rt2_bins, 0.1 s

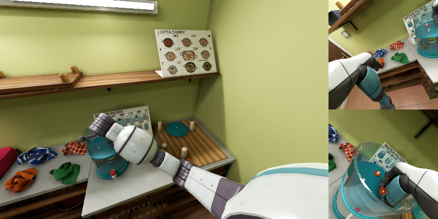R 724 -73 220, 2 -11 -99, 98 -17 4, 20, tips 21 36 153, 34 77 155, 9 77 154. L 550 372 286, 0 0 -100, -100 0 0, 119, tips 21 13 152, 30 -130 154, 6 -130 154. Base. Head -33 31. Camera 118 -49 762, 72 -47 -52, -55 -84 0

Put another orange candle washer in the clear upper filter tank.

0 128 128 128 128 128 128 242 128 123 129 128 130 129 128 130 129 128 128 128 128 128 128 0 128 128 128 128 128 128 128 128 128 128 128 128 128 128
